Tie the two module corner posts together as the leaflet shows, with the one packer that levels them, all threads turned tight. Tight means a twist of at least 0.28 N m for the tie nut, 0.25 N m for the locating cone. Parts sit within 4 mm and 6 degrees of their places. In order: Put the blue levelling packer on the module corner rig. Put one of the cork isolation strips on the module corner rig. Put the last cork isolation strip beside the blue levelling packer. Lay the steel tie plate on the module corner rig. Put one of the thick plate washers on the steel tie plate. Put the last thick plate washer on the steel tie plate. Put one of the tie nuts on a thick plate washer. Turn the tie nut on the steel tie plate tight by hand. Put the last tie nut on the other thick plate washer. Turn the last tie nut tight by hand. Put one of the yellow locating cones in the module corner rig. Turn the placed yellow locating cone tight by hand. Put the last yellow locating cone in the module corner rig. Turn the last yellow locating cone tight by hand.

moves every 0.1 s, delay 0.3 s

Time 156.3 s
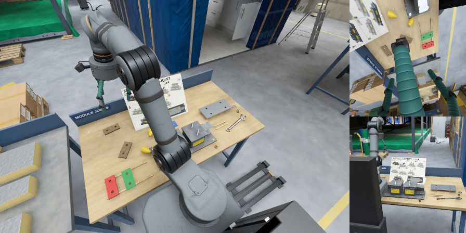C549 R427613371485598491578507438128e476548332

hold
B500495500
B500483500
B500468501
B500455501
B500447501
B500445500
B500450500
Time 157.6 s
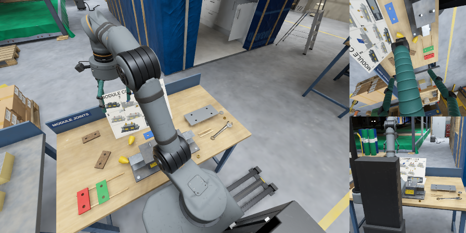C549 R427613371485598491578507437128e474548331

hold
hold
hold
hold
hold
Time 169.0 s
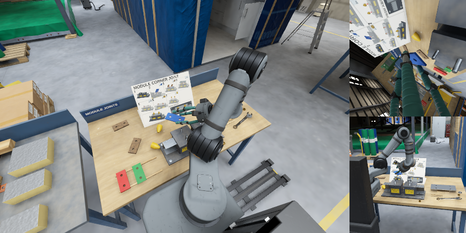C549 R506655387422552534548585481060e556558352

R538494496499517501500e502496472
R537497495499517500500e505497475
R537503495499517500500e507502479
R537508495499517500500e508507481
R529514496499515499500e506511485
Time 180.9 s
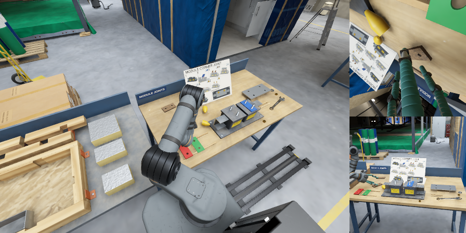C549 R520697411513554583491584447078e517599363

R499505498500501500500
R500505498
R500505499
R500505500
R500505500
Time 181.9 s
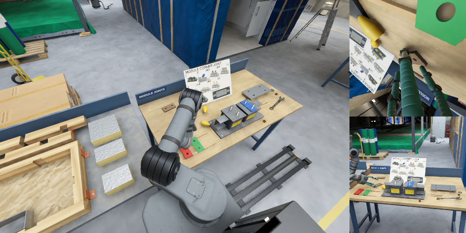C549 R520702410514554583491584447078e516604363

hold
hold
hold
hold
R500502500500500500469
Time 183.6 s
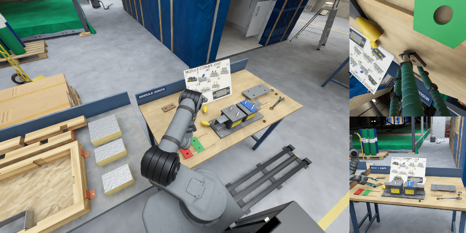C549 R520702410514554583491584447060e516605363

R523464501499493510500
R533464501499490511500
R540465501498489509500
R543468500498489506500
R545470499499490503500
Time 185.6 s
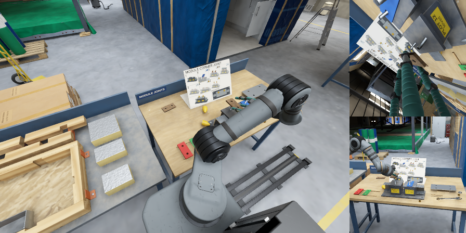C549 R598656410462552576522585453060e588574338

hold
hold
hold
hold
hold
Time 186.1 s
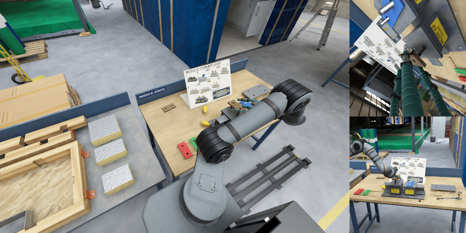C549 R601659411461553575525585453060e592578339

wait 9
R500501499499500501500
R499503499
R499504499500501501500
R499505500
R500505500
R500505500
R500505500
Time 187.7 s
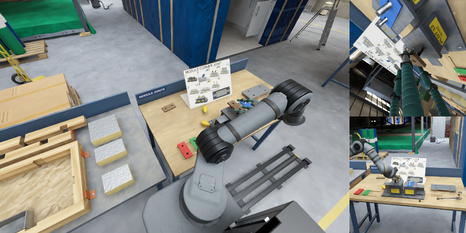C549 R601660410460553575524585452060e592578339

R500505500
R500505500
R500505500
R500506500
R500506500
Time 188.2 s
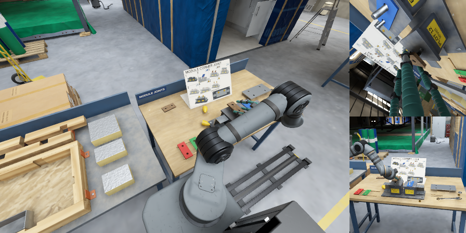C549 R601663410460553575523585452060e593580339

R500505500
R500505500
R500505500
R500505500
R500505500
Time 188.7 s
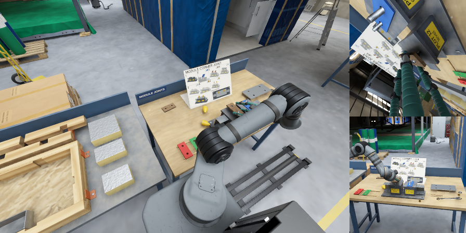C549 R601666410460553575523585452060e594582339

R500505500
R500505500
R500505500
R500505500
R500505500
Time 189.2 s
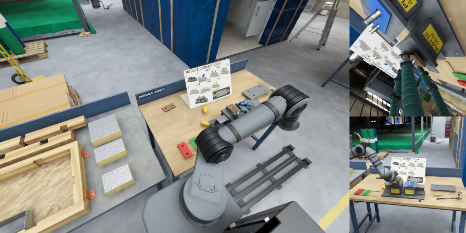C549 R601669410460553575523585452060e595585340

R500505500
R500505500
R500505499
hold
R500500500500500500500
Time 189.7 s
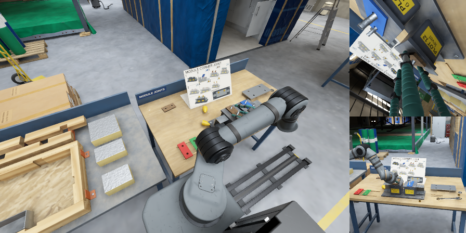C549 R601672410460553575523585452060e595587340

R500500500499500500500
hold
hold
hold
hold
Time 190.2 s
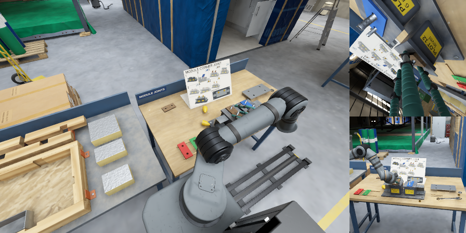C549 R601672410461553575523585452060e595587340

hold
R500501500499500500514
hold
hold
R500501499
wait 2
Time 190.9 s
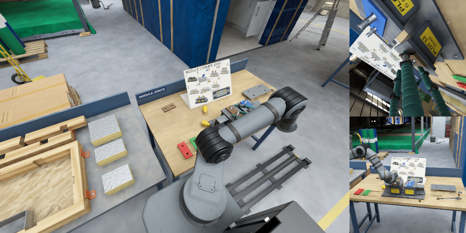C549 R601672411461553575523585452066e595587340

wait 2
R500493499498496498507
R500485499496493494500
R498482500495490491500
R494483501495488490500
R493485502495487489500
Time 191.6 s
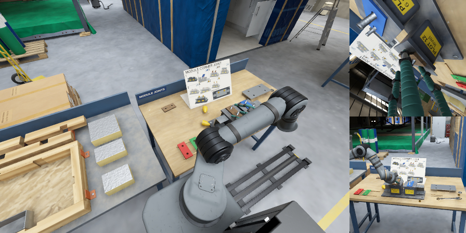C549 R600670410459556572528583452077e594583341

R491487502495486488500
R488489503495486488500
R486491504495486489500
R485494504496486489500
R485495505497485489500
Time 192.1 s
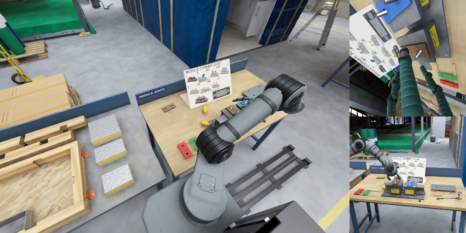C549 R597663411457569558552571453081e587576344

R484496505497485489500
R484498505497485489500
R485499505498485489500
R485499505498485489500
R485500505498485489500
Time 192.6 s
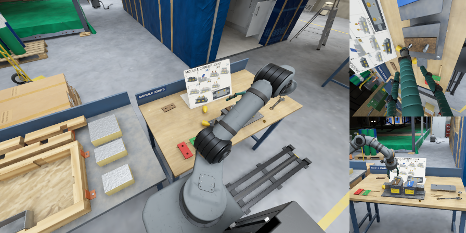C549 R589659413460582541577554467081e578570350

R483501505499485489500
R484501505499485489500
R484501505499484490500
R485502505499484490500
R486502505500484490500
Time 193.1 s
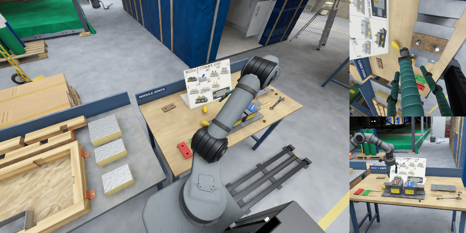C549 R580659416470592527594533493081e565566357

R485502505500484491500
R485502505500484491500
R485503505500484491500
R485503505500484491500
R484503505500484491500
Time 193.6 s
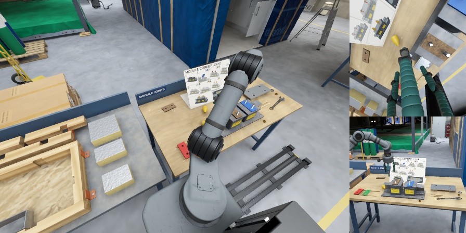C549 R573660418480596519597517520081e557564360

R485503506500483491500
R485503506500483492500
R485504505500483493500
R485504505500483493500
R485504506501483492500
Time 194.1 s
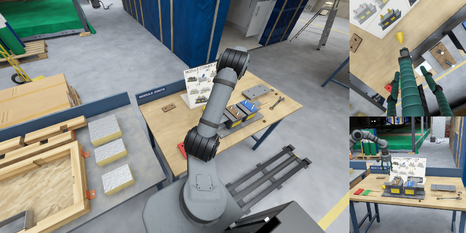C549 R564662422492599514585499552081e545563363

R485504506501483493500
R485504505500483493500
R485504505500483493500
R485504506500483493500
R485504506500483494500
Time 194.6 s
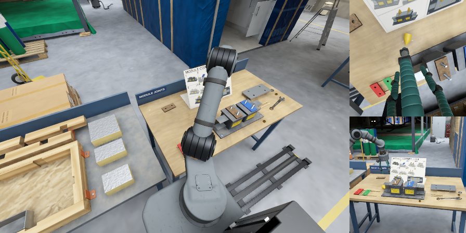C549 R556664425500599514566489575081e538562365

R484505505499482494500
R485505505499482494500
R485505506499483494500
R485505506500483494500
R485505506500482494500
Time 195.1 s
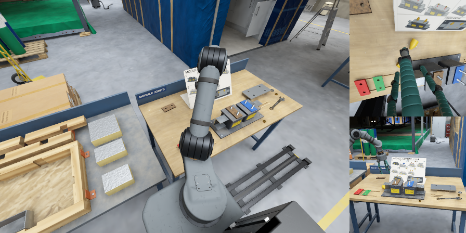C549 R548666428508599515536483592081e530563367

R485505505499482494500
R485505505498483494500
R485505506498483494500
R485505506498482494500
R485505506498482494500
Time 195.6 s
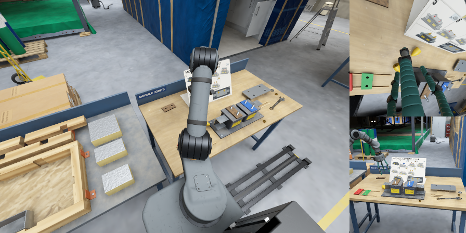C549 R539669431514598517497483599081e522564369

R485505505498483494500
R485506505498483494500
R486506505498484495500
R491503504499490497500
hold
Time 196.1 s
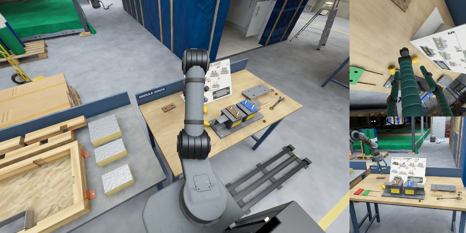C549 R531672434519597518466489593081e517566371

hold
hold
R494503502498493497500
R487505505497485494500
R483506506497483493500
